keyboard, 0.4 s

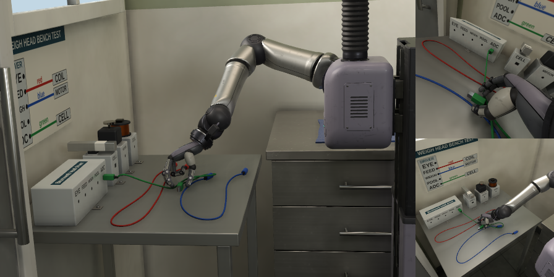R -96 521 1716, -5 89 -45, -99 -1 11, 28, tips 12 19 104, 20 59 105, 6 60 105, -9 34 55. Base. Camera 1418, -1 23 97, 100 5 0

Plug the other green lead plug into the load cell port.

> d1 f1 w2 x11 thumb 1 5 0 index 0 -7 0 middle 0 -5 0
